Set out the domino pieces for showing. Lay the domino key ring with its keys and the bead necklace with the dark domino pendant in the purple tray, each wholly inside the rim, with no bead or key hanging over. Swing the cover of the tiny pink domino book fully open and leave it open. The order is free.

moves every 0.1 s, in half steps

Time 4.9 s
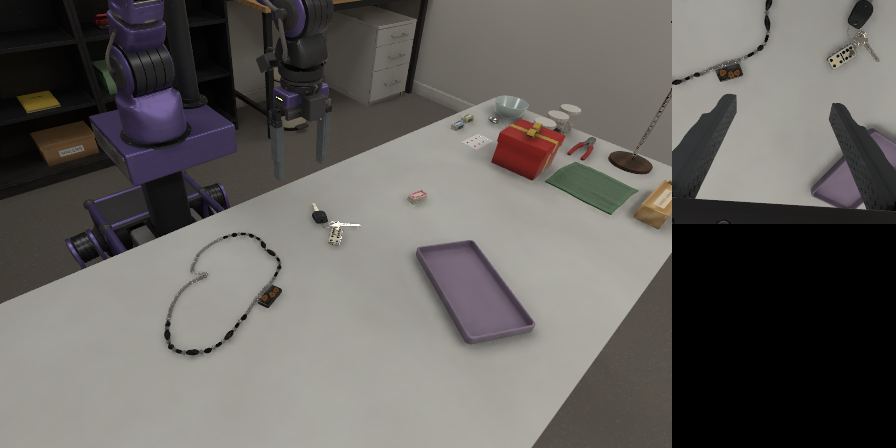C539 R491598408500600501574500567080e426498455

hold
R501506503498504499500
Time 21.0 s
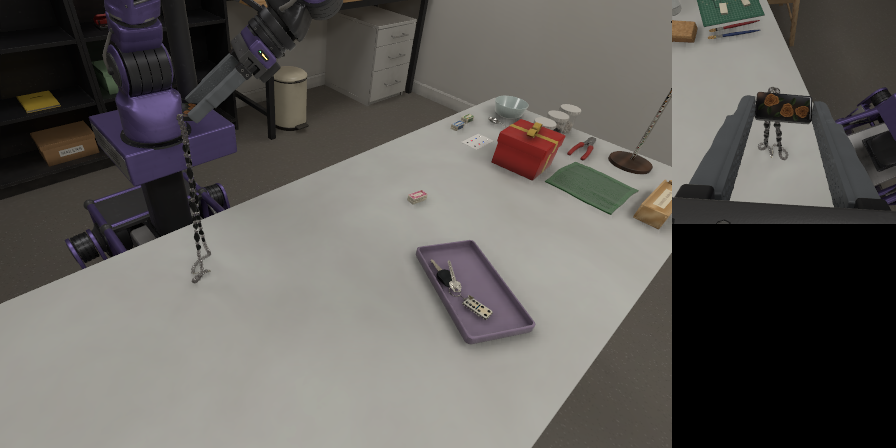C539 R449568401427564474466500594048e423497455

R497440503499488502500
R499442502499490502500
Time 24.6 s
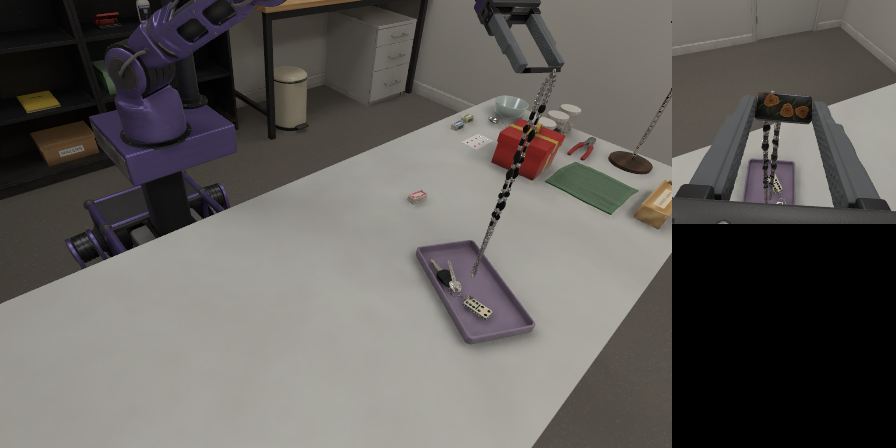C539 R574546399523542412403500475048e472530456

hold
hold
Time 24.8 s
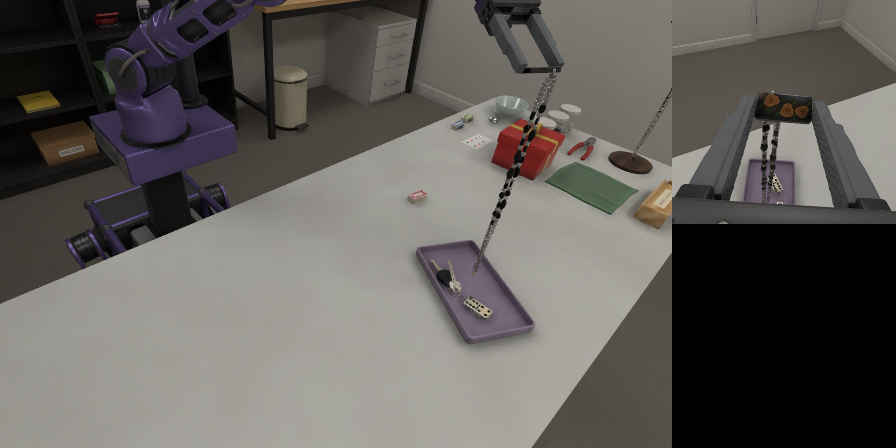C539 R574546399523542412403500475048e472530456

hold
hold
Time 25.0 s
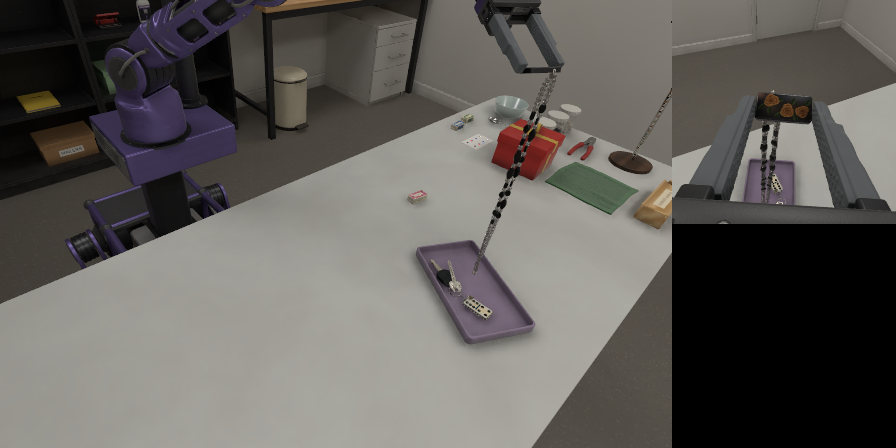C539 R574546399523542412403500475048e472530456

hold
hold
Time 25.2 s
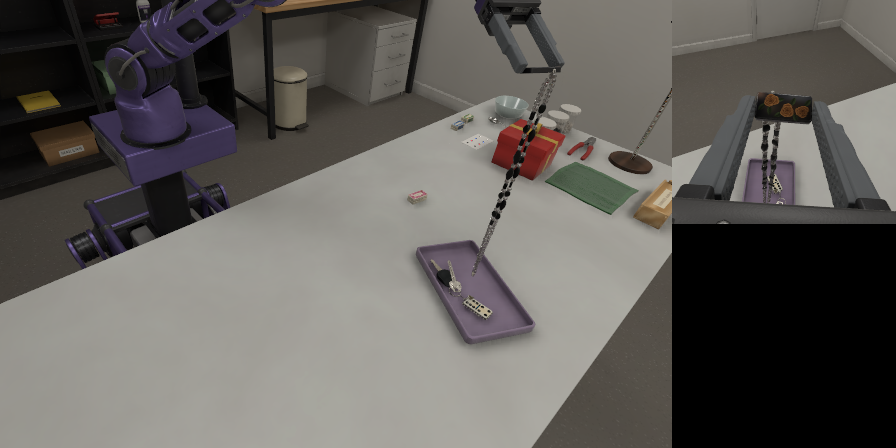C539 R574546399523542412403500475048e472530456

hold
hold
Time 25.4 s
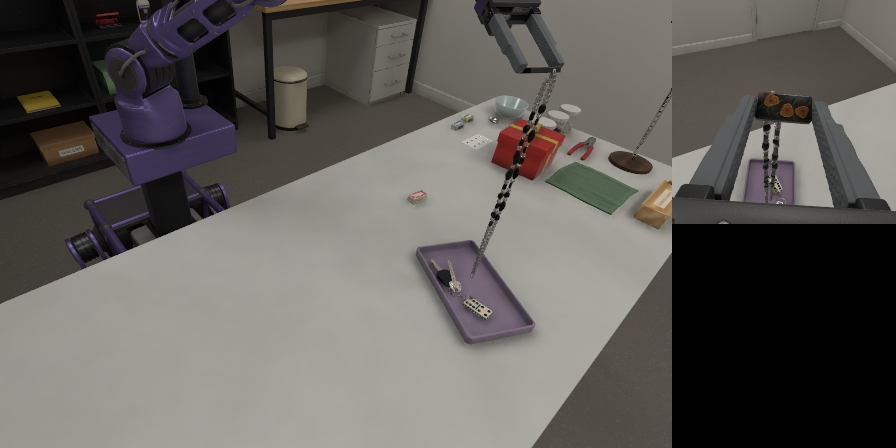C539 R574546399523542412403500475048e472530456

hold
hold
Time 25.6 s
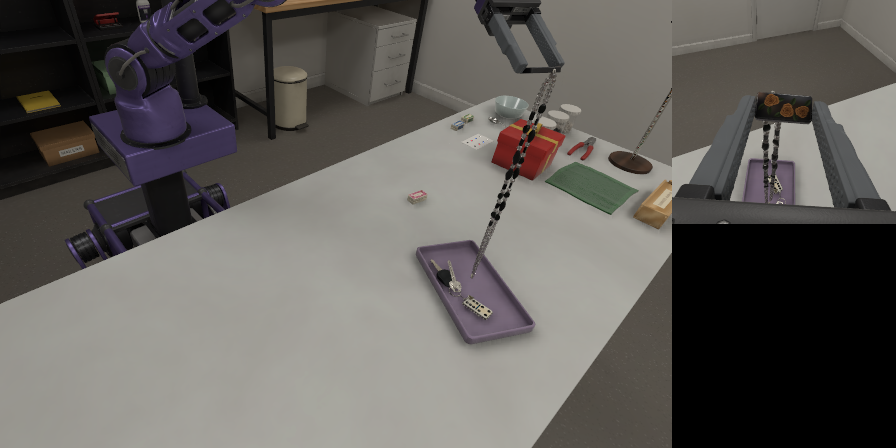C539 R574546399523542412403500475048e472530456

hold
hold
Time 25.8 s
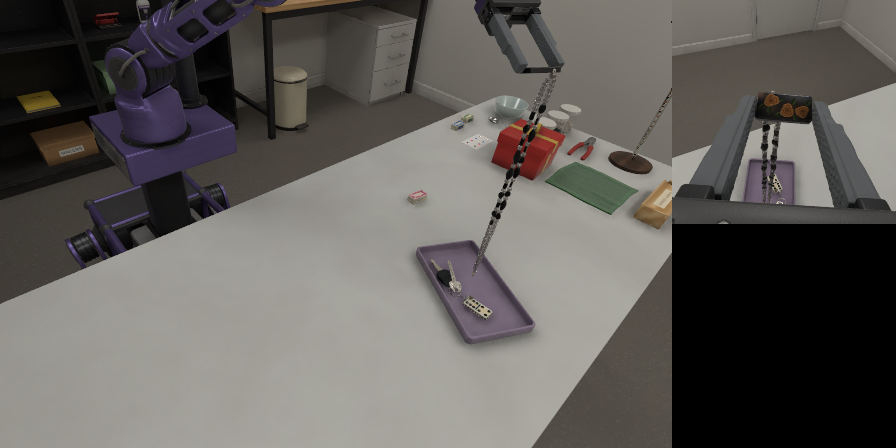C539 R574546399523542412403500475048e472530456

hold
hold
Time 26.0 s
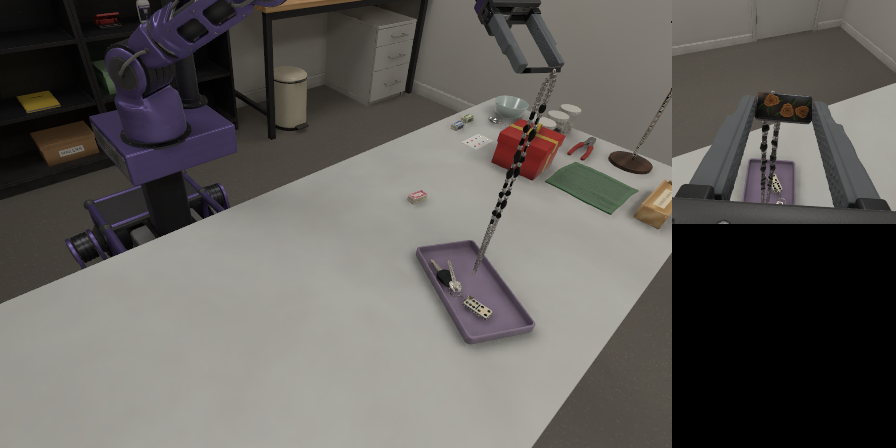C539 R574546399523542412403500475048e472530456

hold
hold
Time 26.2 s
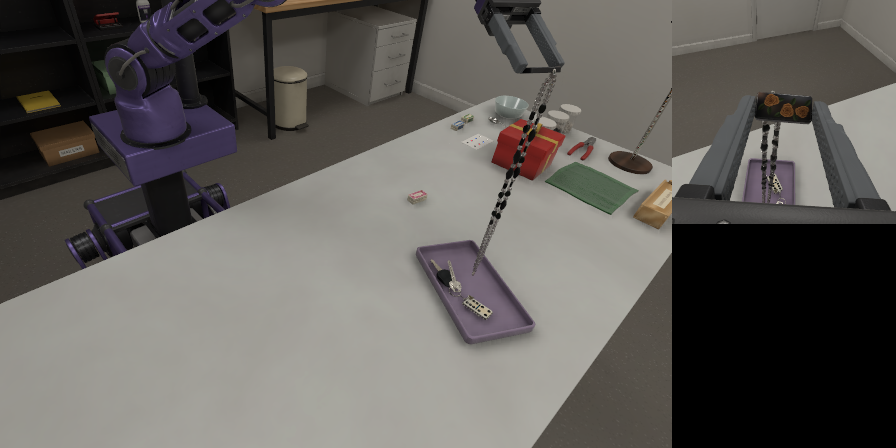C539 R574546399523542412403500475048e472530456

hold
hold
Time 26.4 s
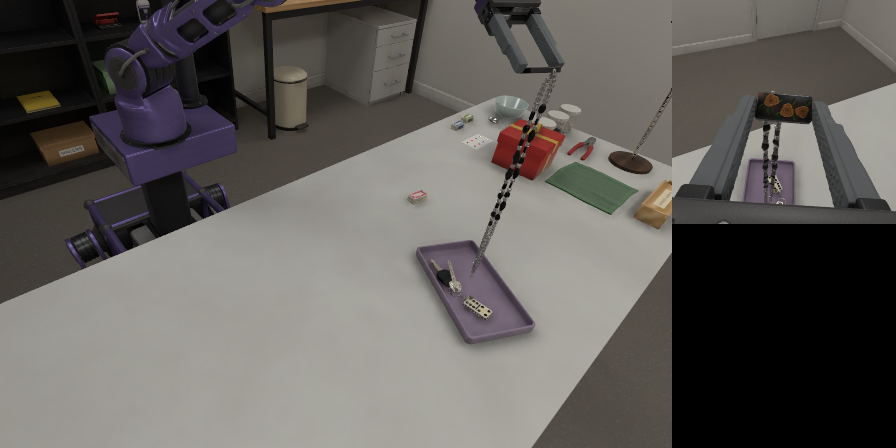C539 R574546399523542412403500475048e472530456

hold
hold
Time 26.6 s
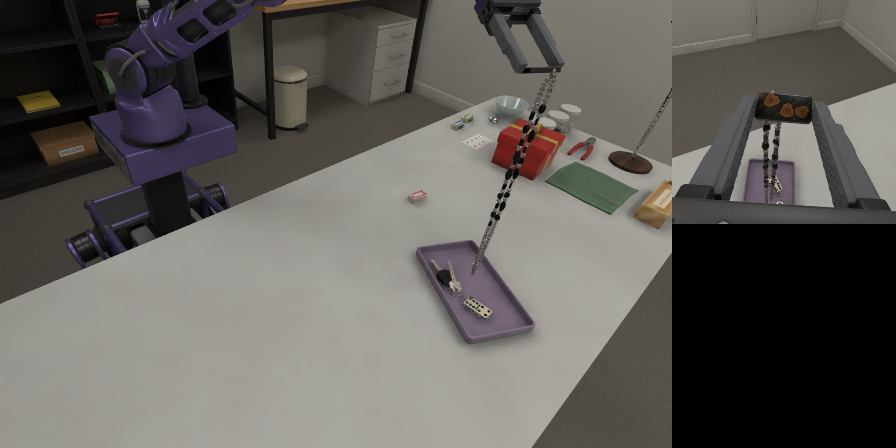C539 R574546399523542412403500475048e472530456

hold
hold
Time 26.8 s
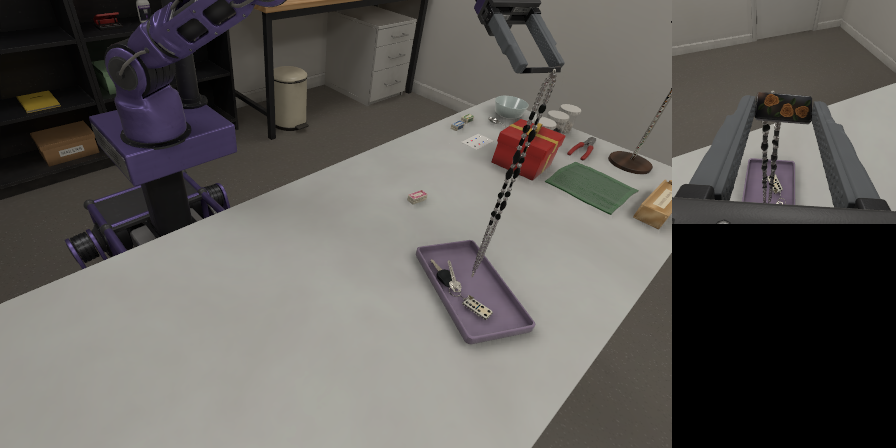C539 R574546399523542412403500475048e472530456

hold
hold
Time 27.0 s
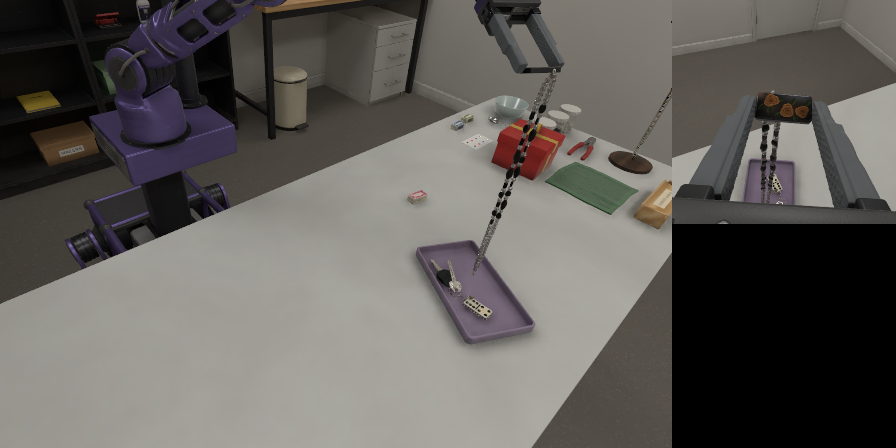C539 R574546399523542412403500475048e472530456

hold
hold
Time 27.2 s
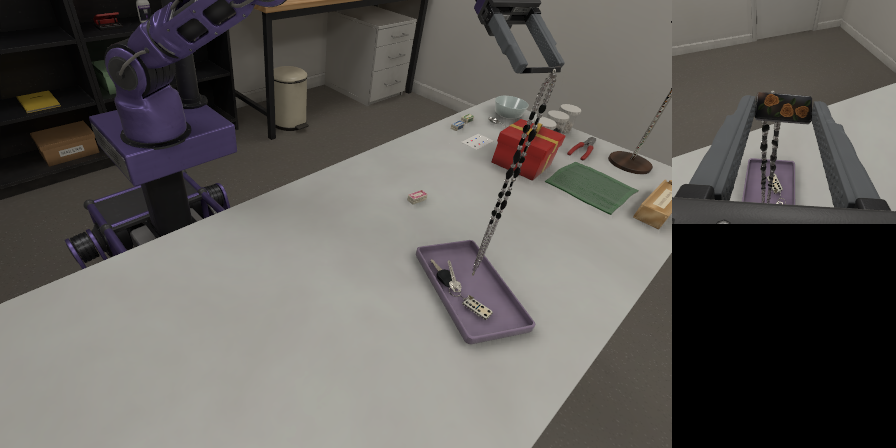C539 R574546399523542412403500475048e472530456

hold
hold
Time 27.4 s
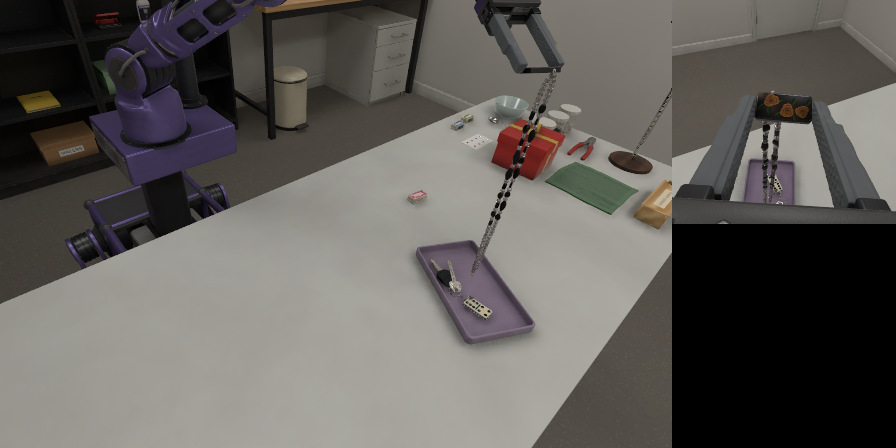C539 R574546399523542412403500475048e472530456

hold
hold
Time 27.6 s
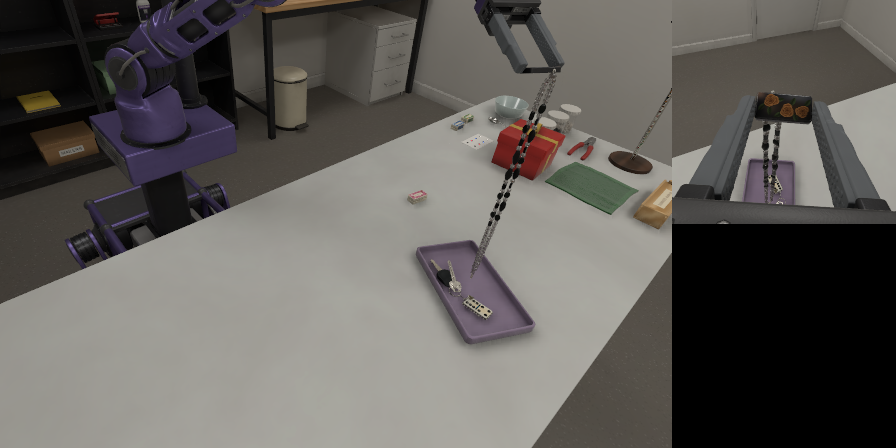C539 R574546399523542412403500475048e472530456

hold
hold
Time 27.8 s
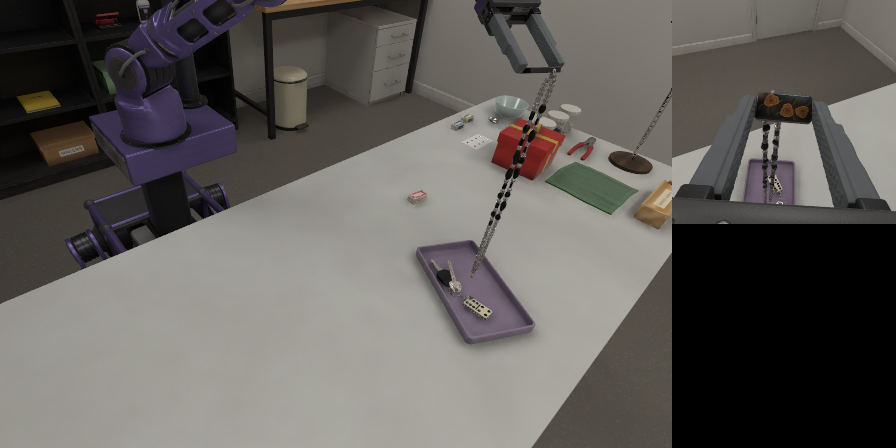C539 R574546399523542412403500475048e472530456

hold
hold
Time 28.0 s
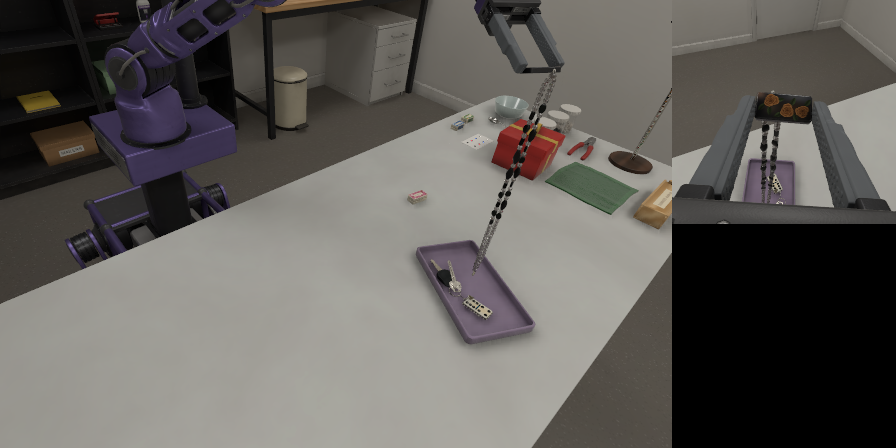C539 R574546399523542412403500475048e472530456

hold
hold
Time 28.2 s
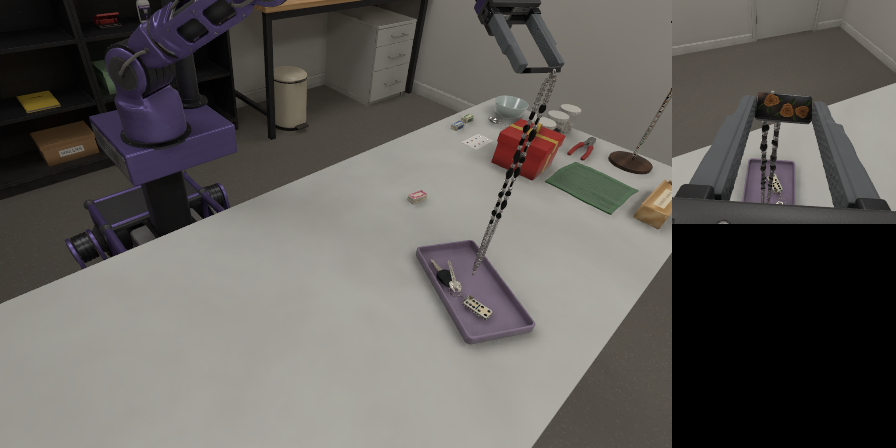C539 R574546399523542412403500475048e472530456

hold
hold
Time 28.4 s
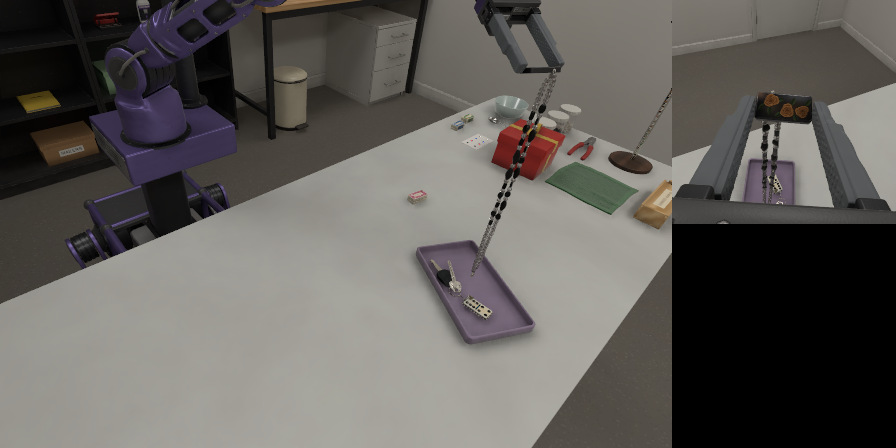C539 R574546399523542412403500475048e472530456

hold
hold
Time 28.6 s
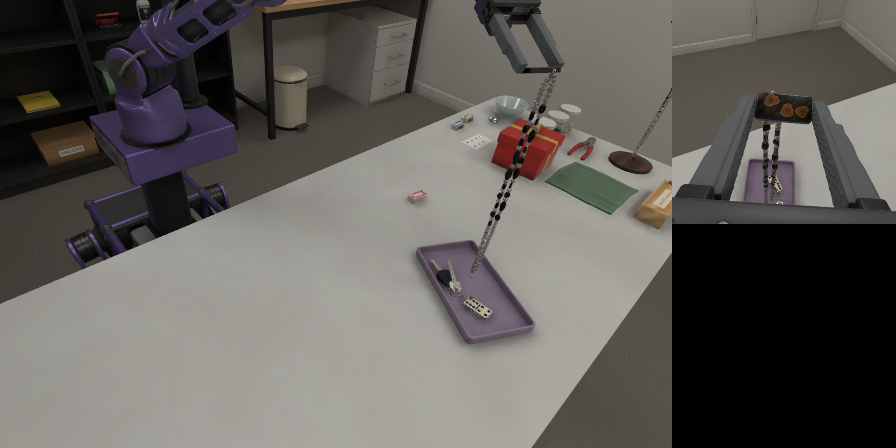C539 R574546399523542412403500475048e472530456

hold
hold
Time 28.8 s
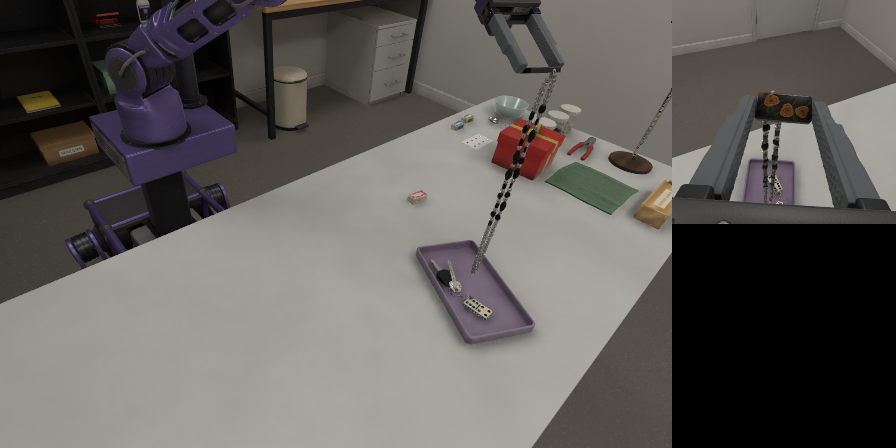C539 R574546399523542412403500475048e472530456

hold
hold
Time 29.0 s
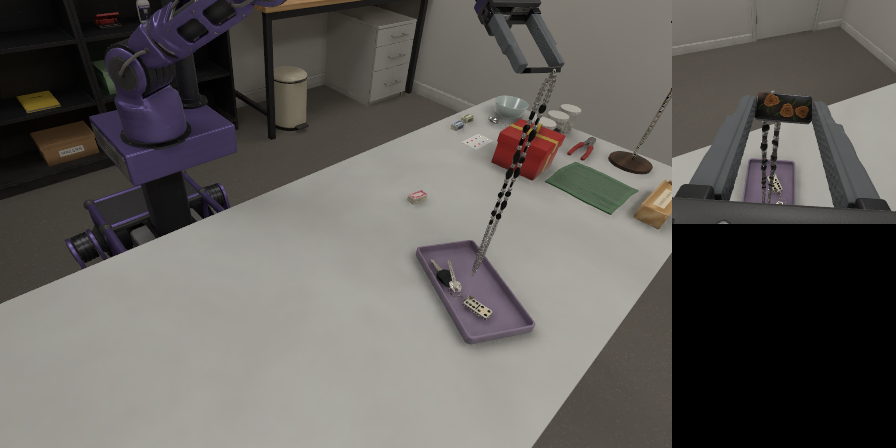C539 R574546399523542412403500475048e472530456

hold
hold
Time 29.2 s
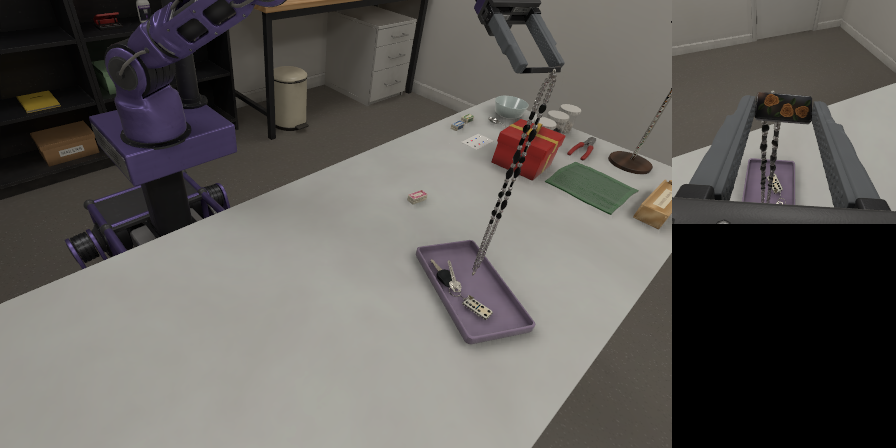C539 R574546399523542412403500475048e472530456

hold
R500506500504500501500
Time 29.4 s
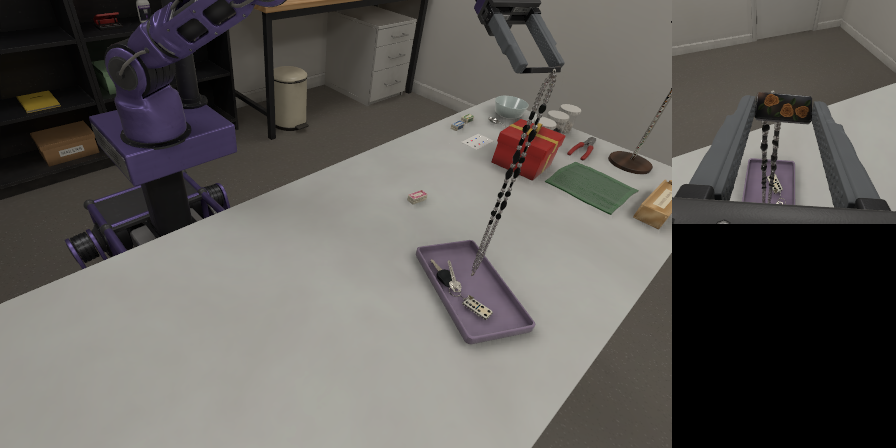C539 R574546399523542412403500475048e472530456

R500516500507500503500
R501532498512500502500
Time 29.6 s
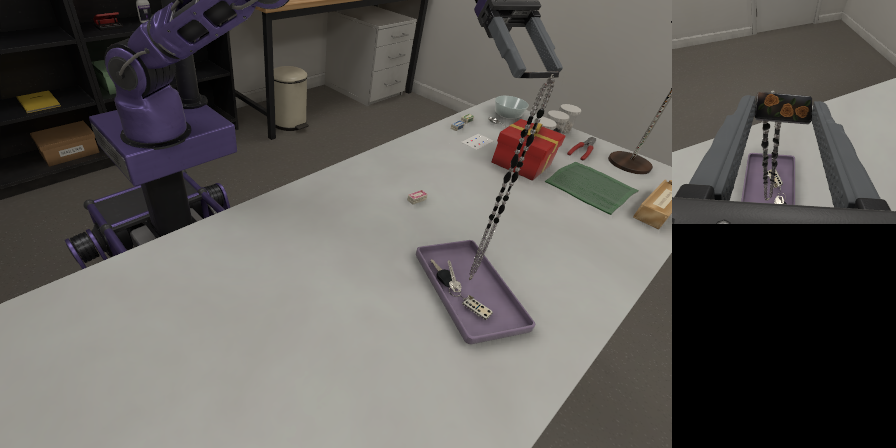C539 R574549399522546414403500475048e473531456

R501548496516500504500
R504562489514500503500e511522476
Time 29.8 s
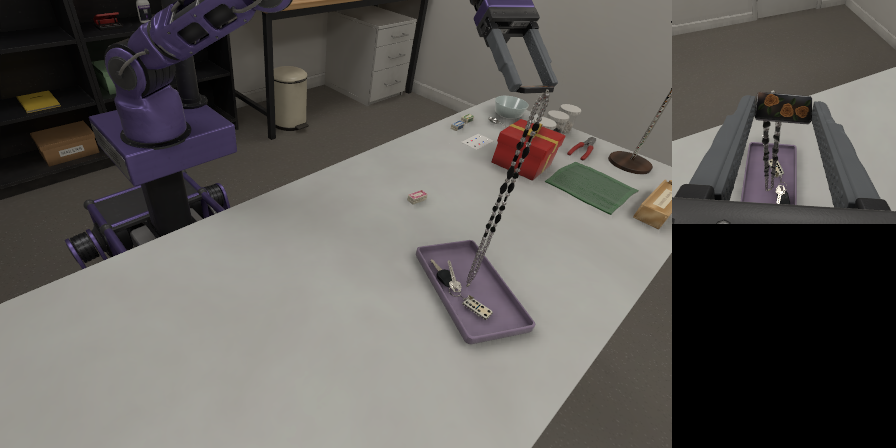C539 R574554398521551417403500475048e473532455

R508570479510502502500e512528475
R511568466504500501500
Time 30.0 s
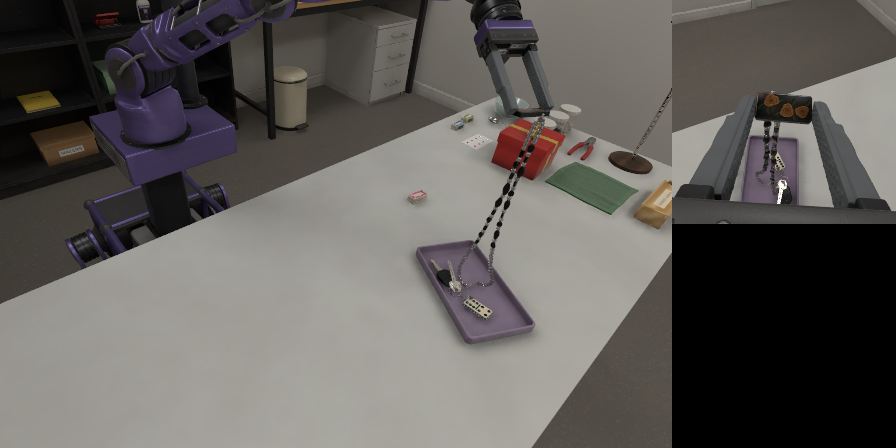C539 R575562395520554418403500476048e474535452

R515562461496500499500
R514562456493500497500
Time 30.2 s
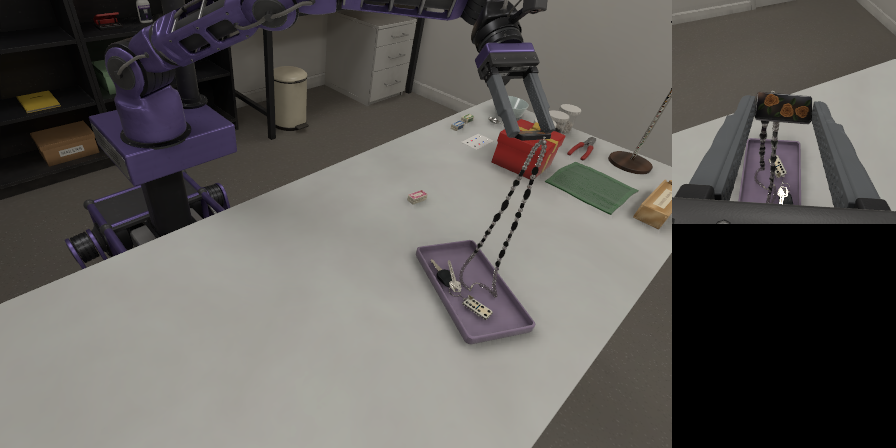C539 R577569391521552417403500476048e476538450

R514562458493500497500
R514564464494498498500
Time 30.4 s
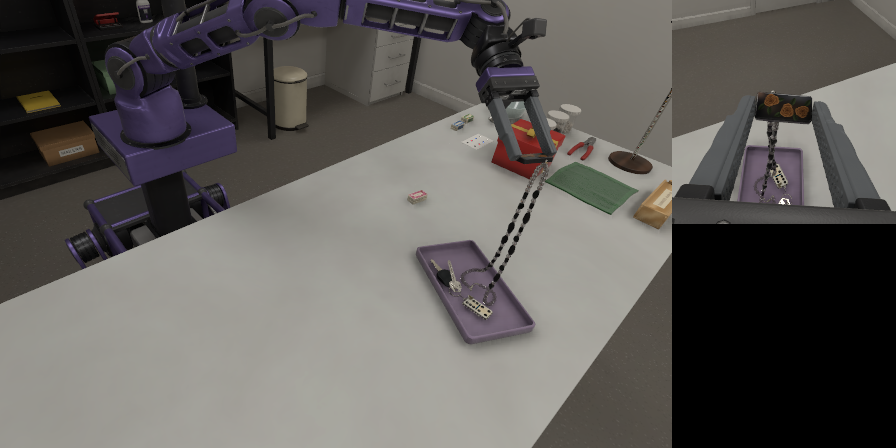C539 R578576386521550416403500476048e477542448

R513568471496498500500
R512572481500500500500
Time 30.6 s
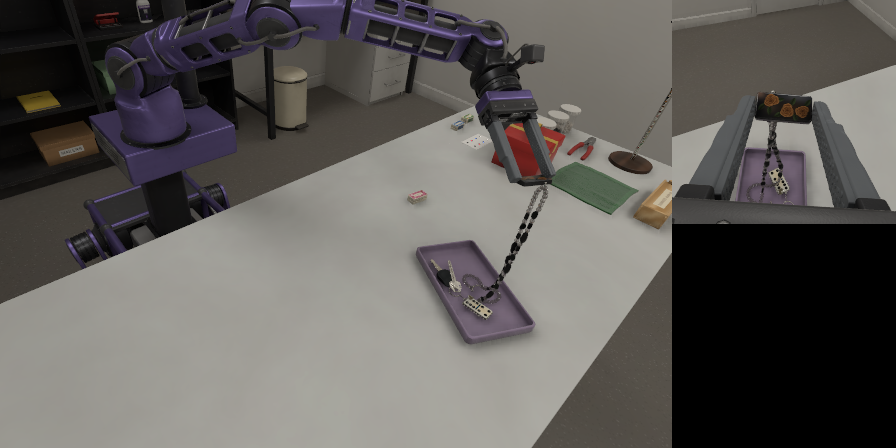C539 R580584383521549415403500475048e478545447

R509574493504500501500
R507576505507500503500
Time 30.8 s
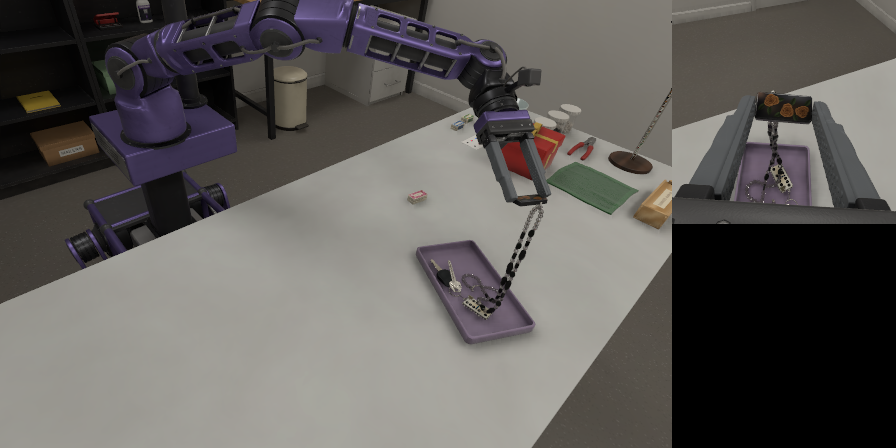C539 R580592383521551416403500475048e480549446

R505578510510500502500
R500578517514500503500e504526489
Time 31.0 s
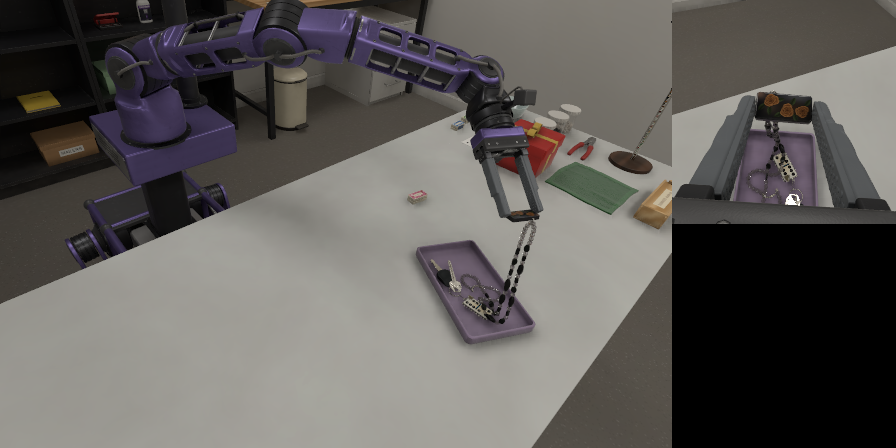C539 R581601384521554419403500476048e481553446

R493578523516500504500
R492576527518500505500
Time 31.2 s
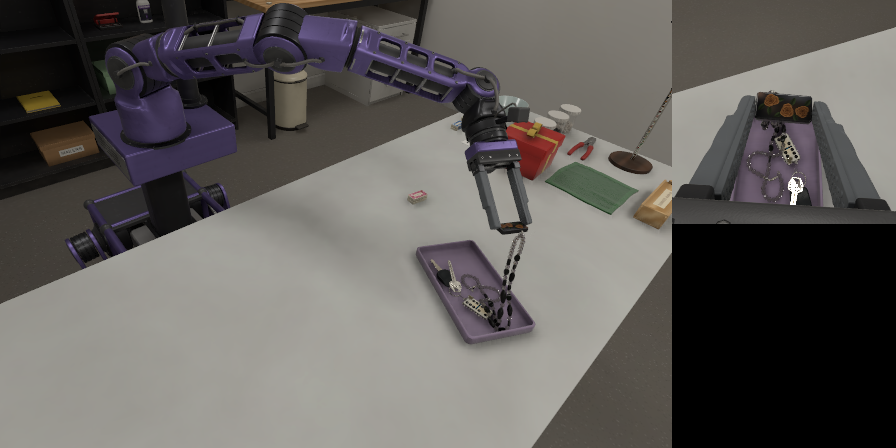C539 R580609387520559422403500475048e481555445

R493576529518500505500
R494576528518500505500
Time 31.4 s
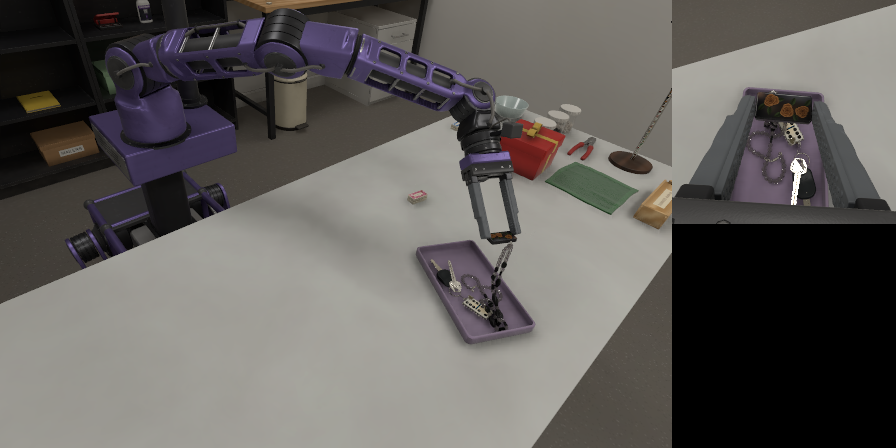C539 R579617390519565426403500476048e481557444

R493576529518500505500
R492574531514500503500
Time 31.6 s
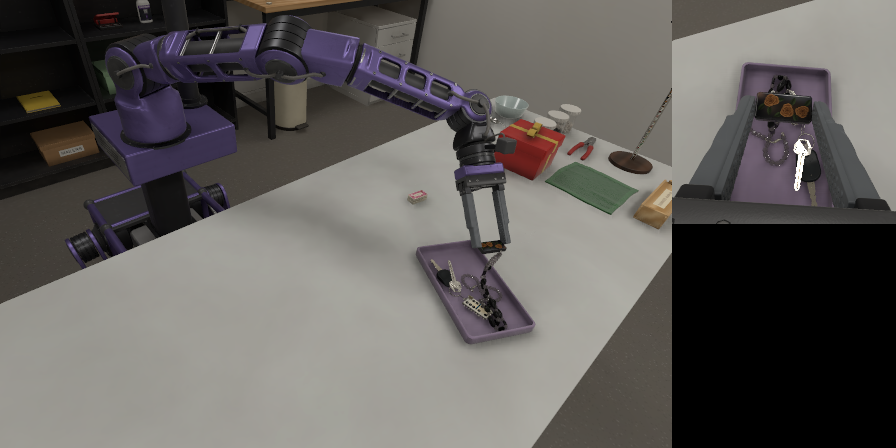C539 R579626394518569430403500476048e482559444

R491570535510500502500
R491568540e505520498
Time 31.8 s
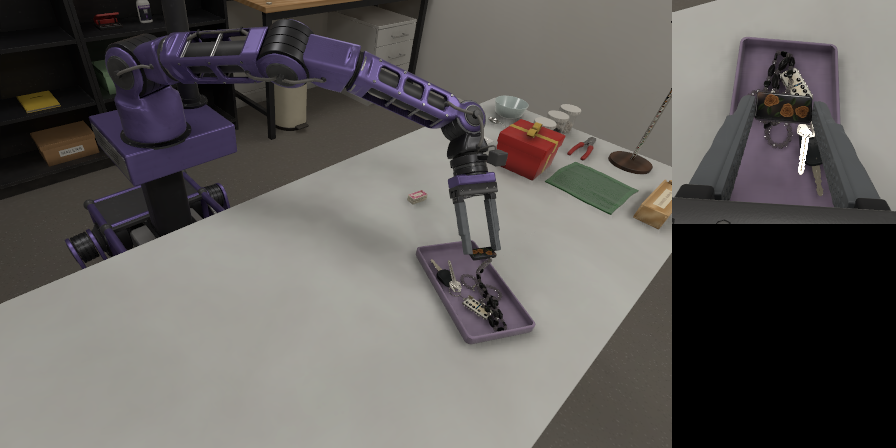C539 R577633397517572432403500476048e482561443

R493564542502500501500
R492558538
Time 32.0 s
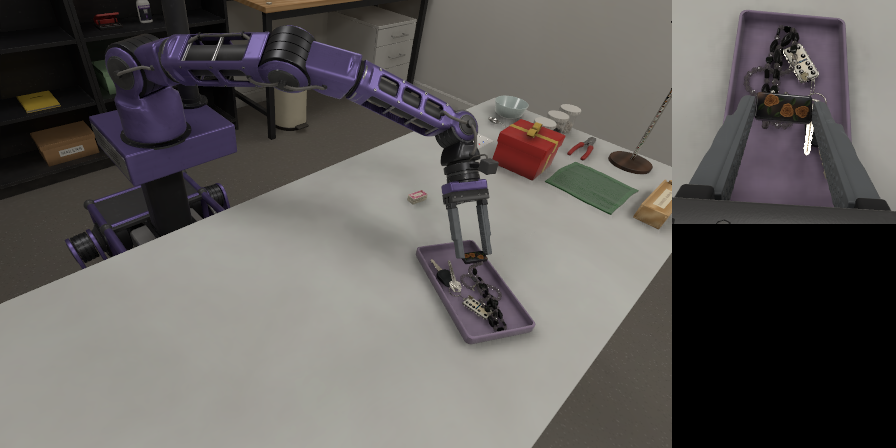C539 R577640402517572433403500476048e483563444

R491550535
R489538528
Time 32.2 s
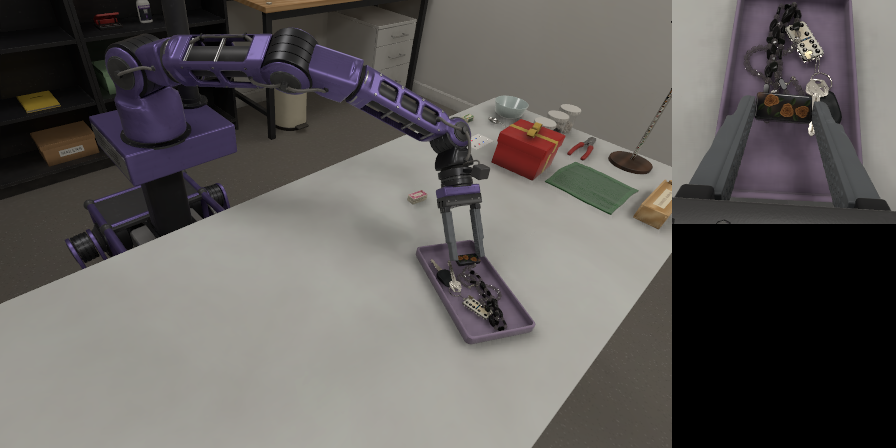C539 R576645406517572432403500476048e484565445

R487530523
R485528522
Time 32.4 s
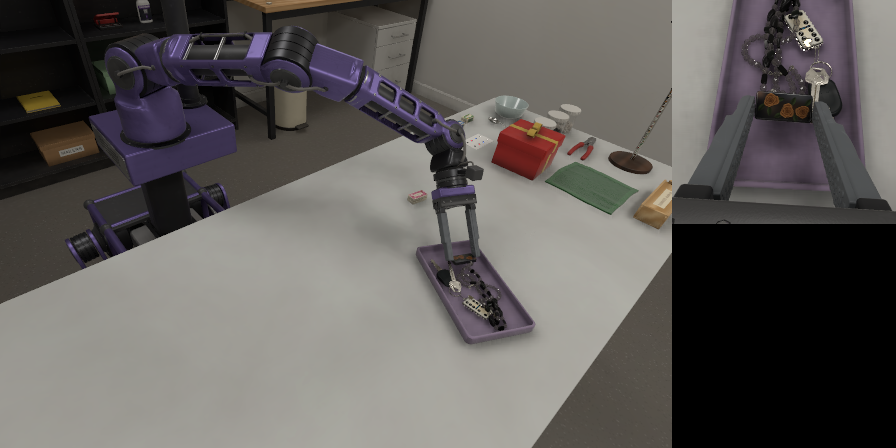C539 R574647408518571432403501476049e484564445

R485530522
R485528516
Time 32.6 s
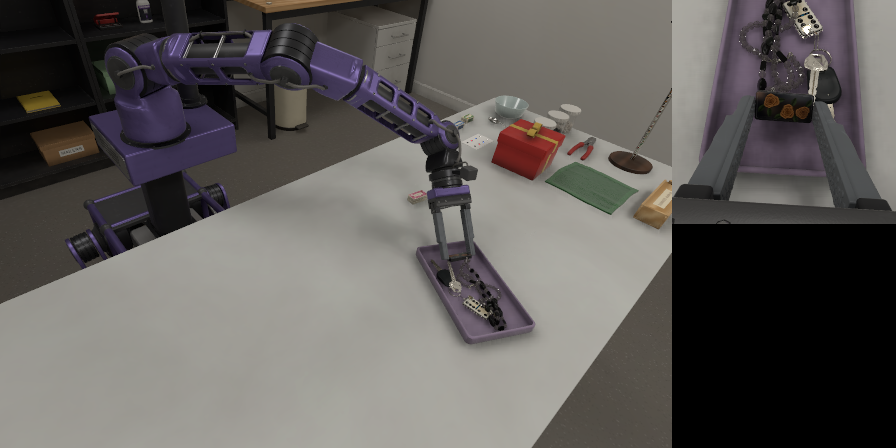C539 R573649410518571432403501476049e484563446

R489526511
R494518504
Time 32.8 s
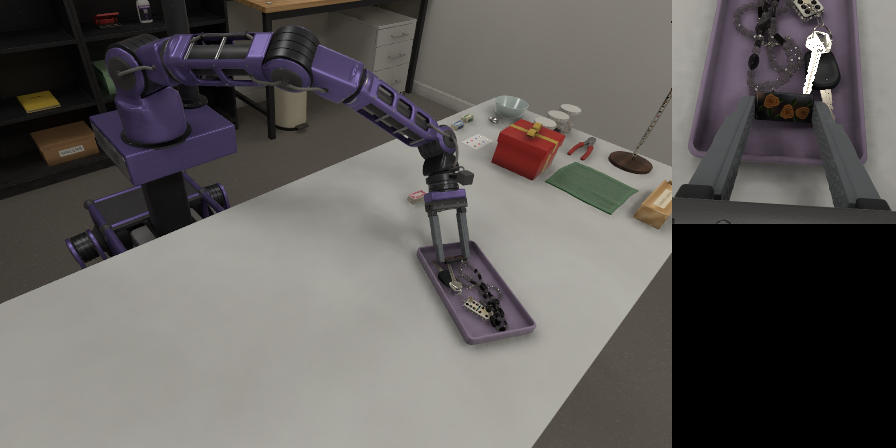C539 R572652411517572432403500476048e484564446

hold
hold
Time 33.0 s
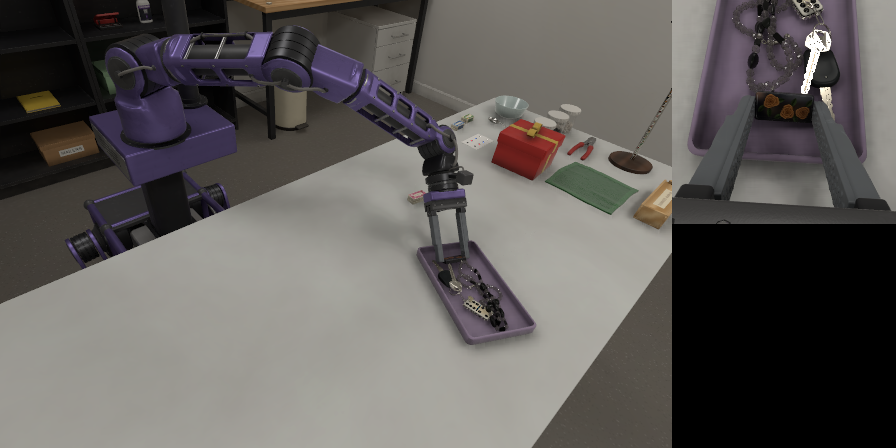C539 R572652411517572433403500476048e484564446

hold
hold
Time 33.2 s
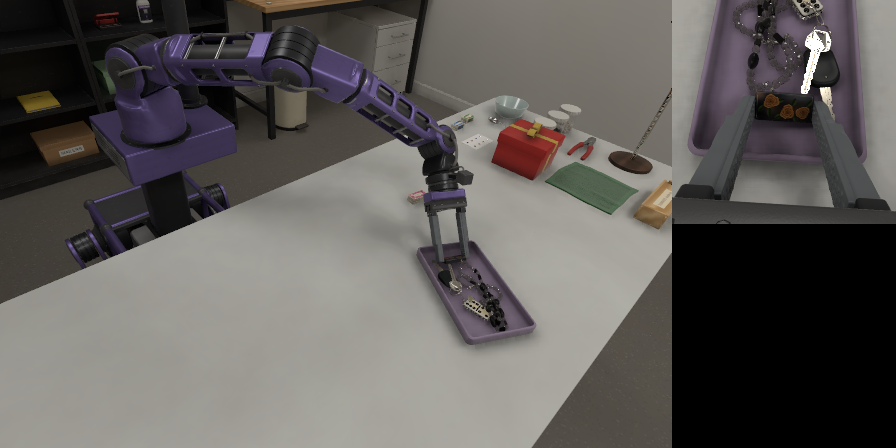C539 R572652411517572433403500476048e484564446

hold
hold
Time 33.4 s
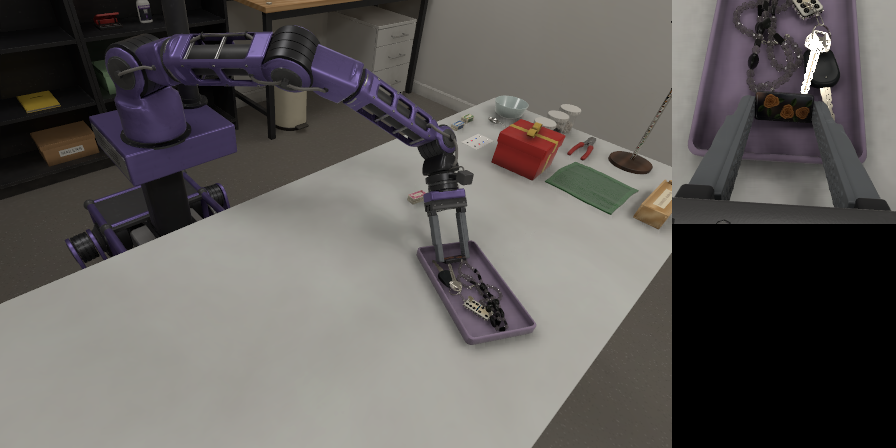C539 R572652411517572433403500476048e484564446

hold
hold
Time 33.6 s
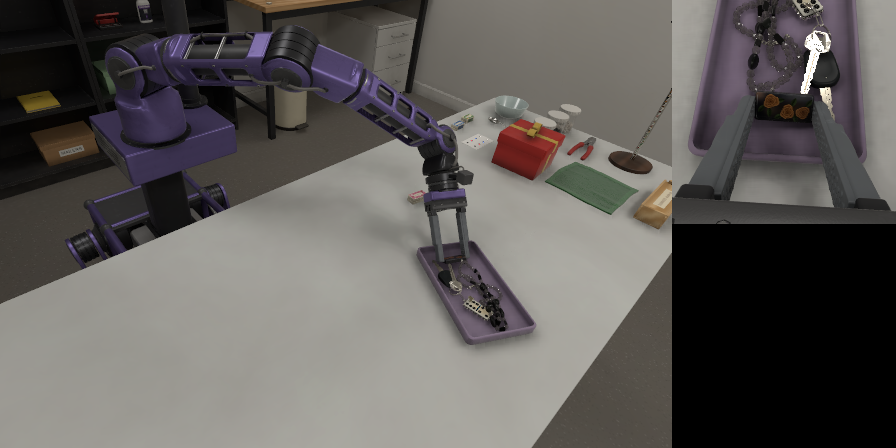C539 R572652411517572433403500476048e484564446

hold
hold
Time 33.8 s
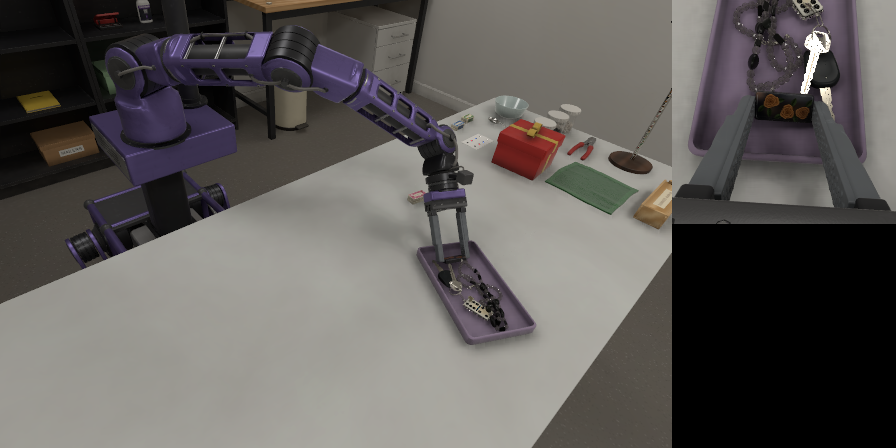C539 R572652411517572433403500476048e484564446

hold
hold
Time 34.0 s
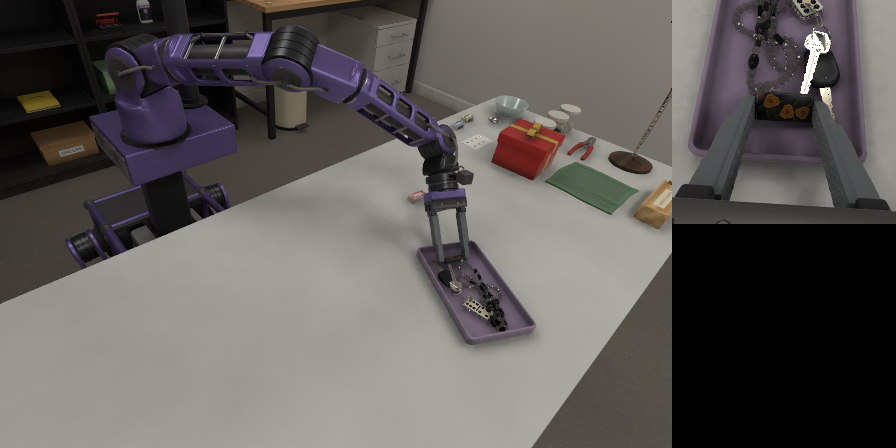C539 R572652411517572433403500476048e484564446

hold
R500500500500500500512
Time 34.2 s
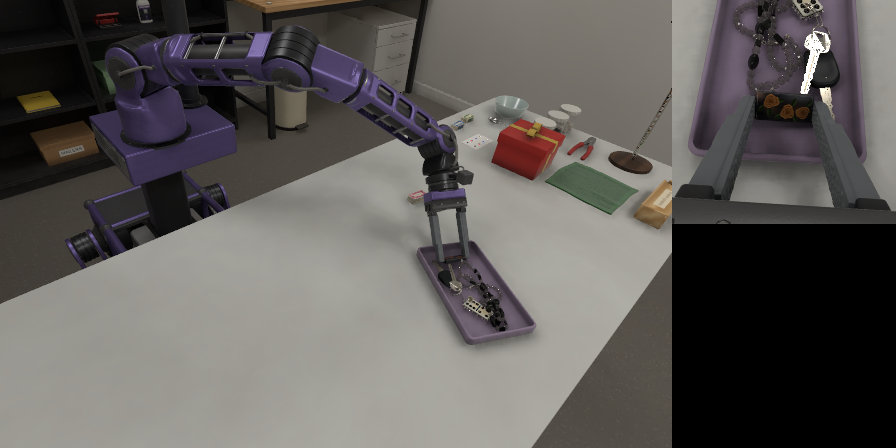C539 R572652411517572433403500476049e484564446

hold
hold
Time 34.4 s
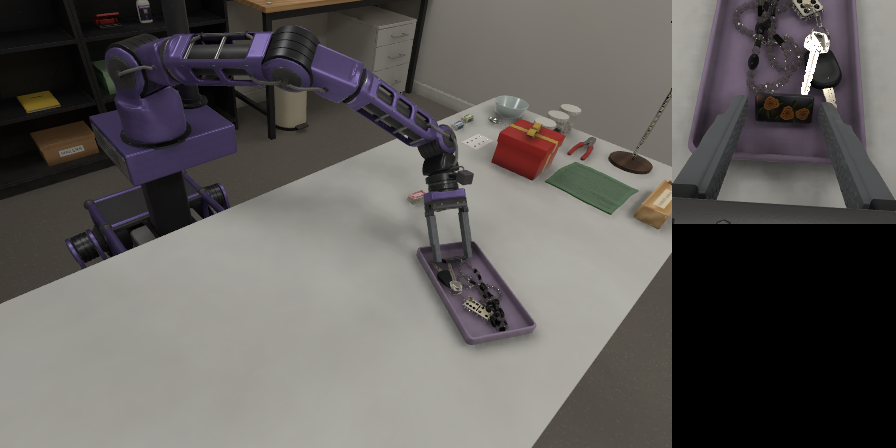C539 R572652411517572433403500476060e484564446

hold
R500496500
R499486502
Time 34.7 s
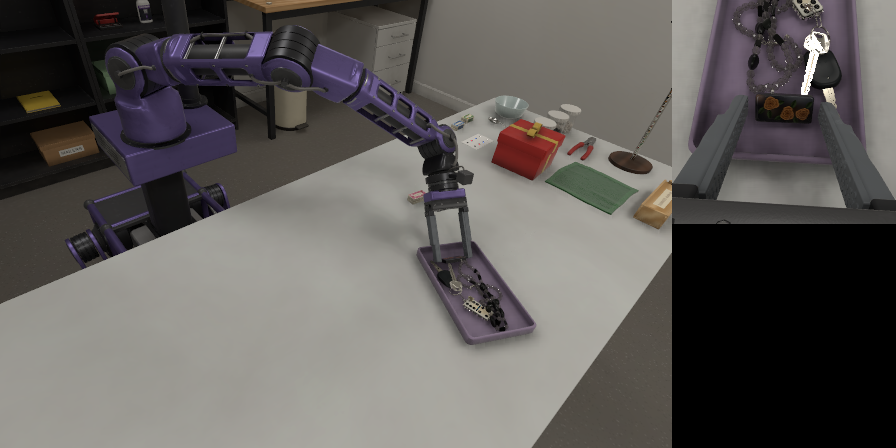C539 R572652411517572433403500476060e484564446

R497472507
R496450516502500501500
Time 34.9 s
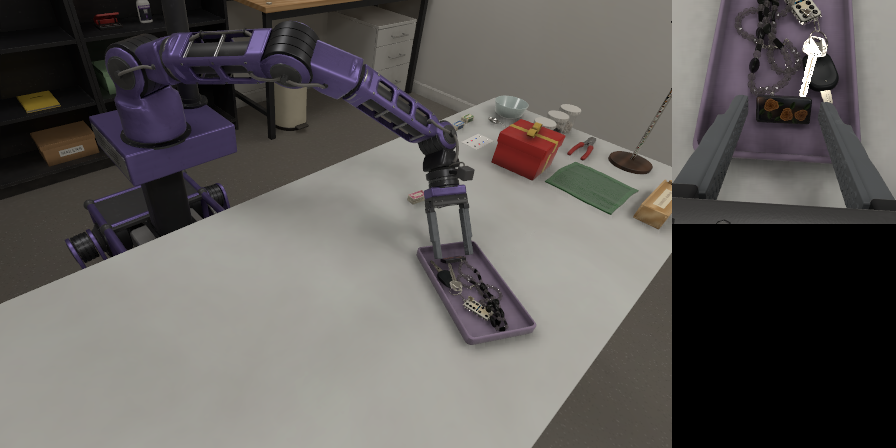C539 R572649412517572433403500476060e483561446

R494438532509498504500
R489448562527492513500e480456484
